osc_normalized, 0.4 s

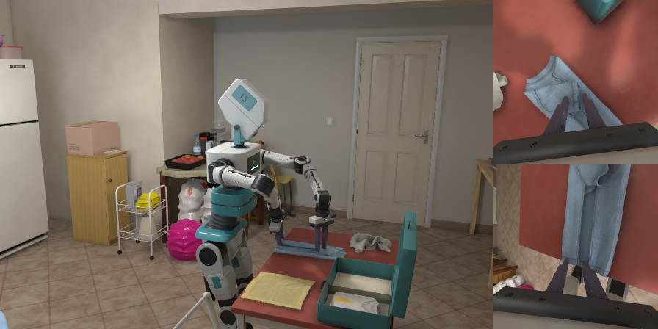R 299 -13 44, 0 48 -87, -1 -87 -48, 34. L 513 -39 46, 0 0 -100, -55 -83 0, 34. Base. Camera 860 -2086 895, -33 92 -21, 94 34 0

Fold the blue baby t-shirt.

[0.006, -0.169, 0.107, -0.124, -0.038, 0.202, 0.47, -0.075, 0.087, 0.161, 0.000, -0.003, -0.120, 0.46, 0.000, 0.000, 0.000]
